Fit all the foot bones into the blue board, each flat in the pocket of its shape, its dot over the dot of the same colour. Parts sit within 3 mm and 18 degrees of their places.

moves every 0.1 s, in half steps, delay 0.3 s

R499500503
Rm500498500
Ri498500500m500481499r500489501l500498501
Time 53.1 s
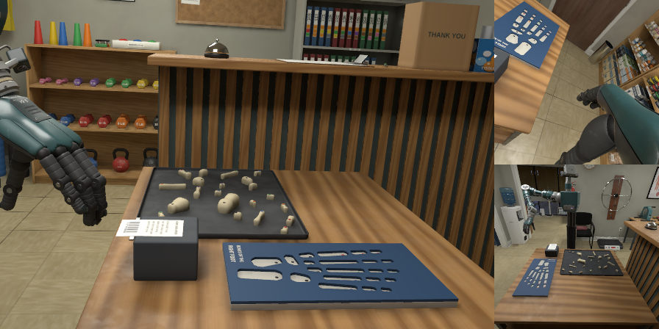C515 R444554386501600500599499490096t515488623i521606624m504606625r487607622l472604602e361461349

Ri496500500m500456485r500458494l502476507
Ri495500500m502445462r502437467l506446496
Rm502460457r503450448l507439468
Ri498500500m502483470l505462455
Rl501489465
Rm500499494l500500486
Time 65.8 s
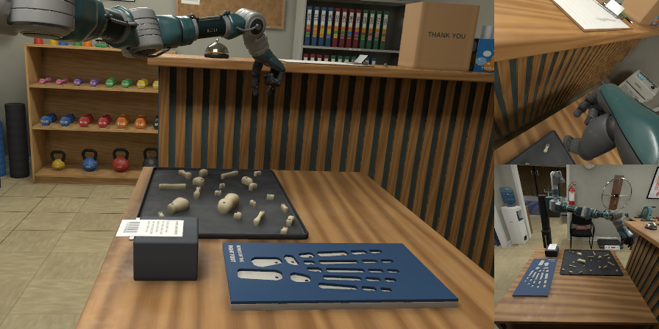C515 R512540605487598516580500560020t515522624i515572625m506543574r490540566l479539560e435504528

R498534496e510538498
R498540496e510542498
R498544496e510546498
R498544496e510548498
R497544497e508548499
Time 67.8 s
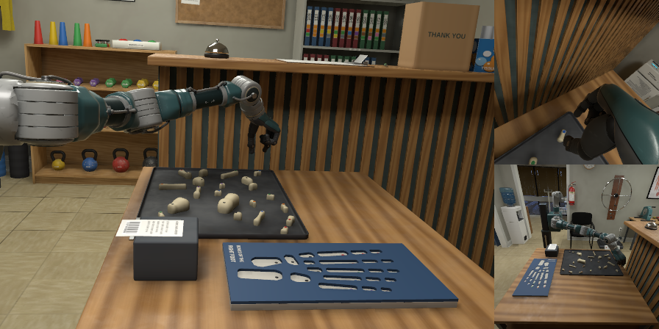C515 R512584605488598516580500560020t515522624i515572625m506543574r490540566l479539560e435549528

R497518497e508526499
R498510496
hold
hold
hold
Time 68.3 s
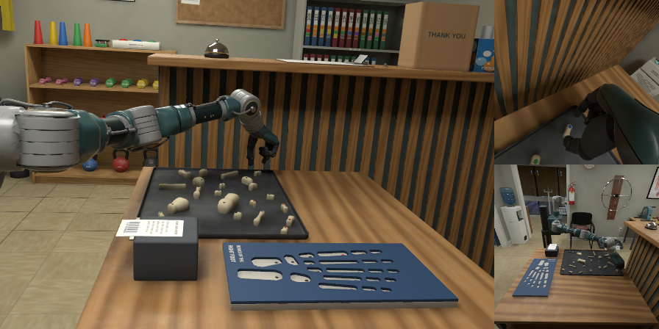C515 R512592605488598516580500560020t515522624i515572625m506543574r490540566l479539560e435556528

hold
hold
R500504496502496499500
R504512494502494499500
R504520494
R501524497500498500500
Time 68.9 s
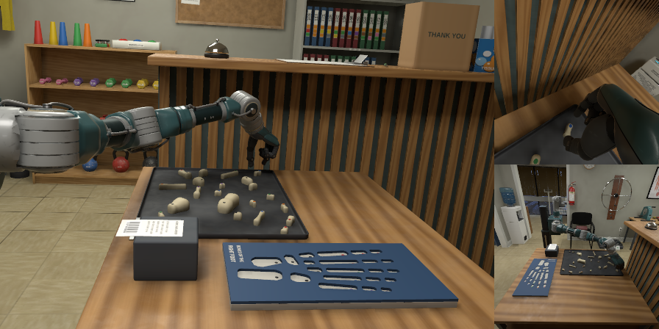C515 R512593605487598517579500561020t515522624i515572625m506543574r490540566l479539560e436557528

R497522499
R497516497t500504500i500499500
R497508497t500506500i500496500
R497504497t500506500
Rt500505500i500496500
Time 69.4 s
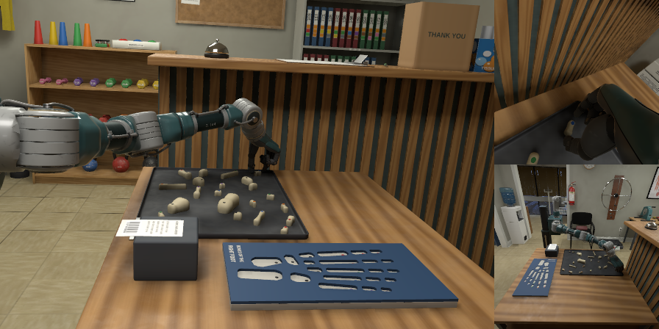C515 R513599604487598516578500563018t515524625i515571625m506543574r490540566l479539560e436560528

Rt500505500i500496500
Rt500504500
Rt500502500i500499500
Rt500504498i500497499m500500499r500500499l500500499
Rt501505498i501495499m500500497r500500497l500500497
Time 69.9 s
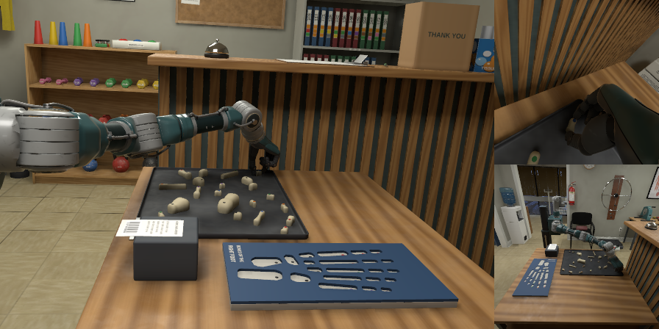C515 R513599604487598517578500563010t515531625i515567625m506543574r490540566l479539560e436560528

Rt501506499i501494499
Rm500500497r500500497l500500497
R497498497t500505499m500500497r500500497l500500498
R496496495m500500497r500500497l500500498
Rm500500497r500501498l500501498
hold
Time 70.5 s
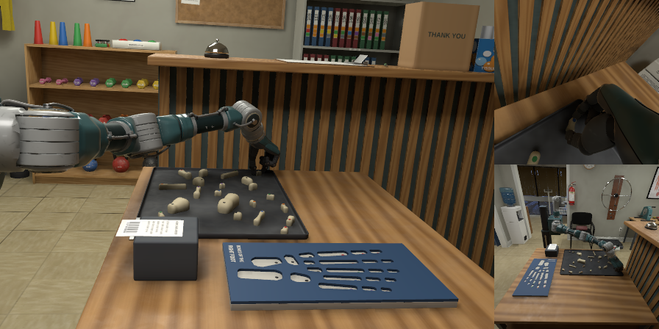C515 R512599604487598517578500563008t515531625i516566625m506544570r490540562l479539556e436560528

hold
R497488497r499501499
R498478496
R500466494
R503458486
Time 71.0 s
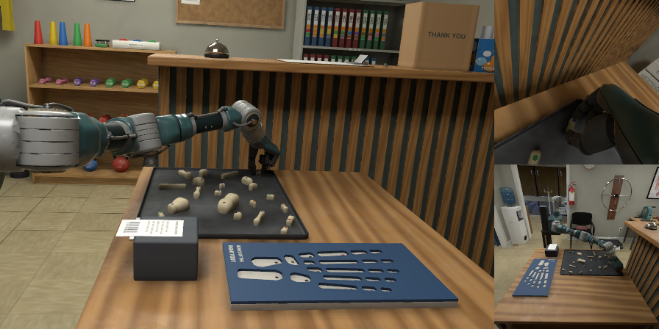C515 R512599604487598516578500563008t515531624i516566625m507544567r490541560l479540554e436560528

R508448462500504500500
R516444433500508500500
R527454401500512500500e476492505
R534472376500514500500e483498505
R538488359500516500500e490508502
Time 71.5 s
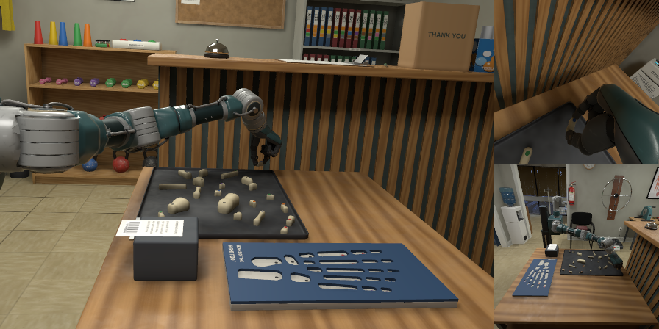C515 R514588597488598517580500560008t515531624i516566625m507544567r490542559l478540554e433556529

R540494354500516500500e504512498
R542500353498516501500e516510496
R541500352498518501500e524506495
R541500352498518501500e536504492
R541500352498518501500e549502489
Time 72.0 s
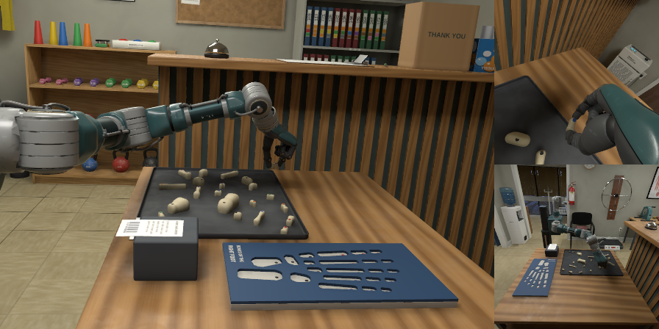C515 R526584559491598519588499547008t515531624i516566625m507544567r490542559l478540554e430557529

R543500351498518501500
R541498352498516501500
R542498353500516500500
R542498353500518500500
R540498354500518500500
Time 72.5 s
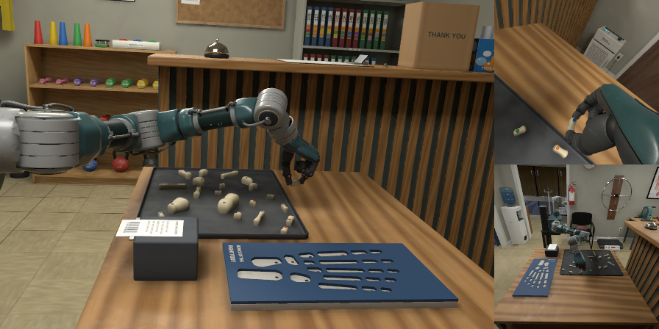C515 R536584524493598520594500534008t515531624i516566625m507544567r490542559l478540554e442558527

R540500354498518501500
R542500353498518501500t502505499m500501499
R542498353500516500500e586488441
R539498352499516498500e585486433
R540498354499518498500e582488426
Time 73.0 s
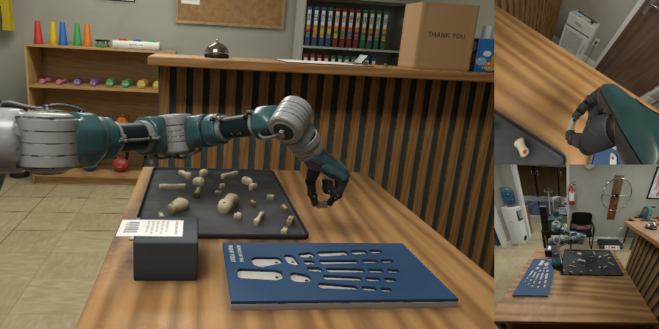C515 R548585487496598521598500518009t515531624i516566625m507544567r490542559l478540554e463557516

R540498359500518500500e579486418
R537500367500516500500
R528504389500514500500
R520512416499510498500
R513522452497506499500
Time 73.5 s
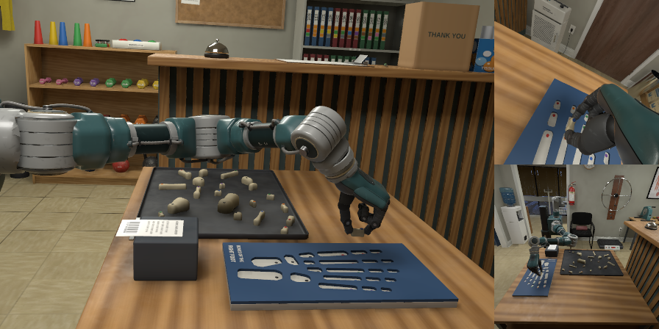C515 R559585450499598522600500504009t516531624i516566625m507545566r490542559l478540554e484553497

R504530479
R500528496t499505499
R497522499
R498512501
hold
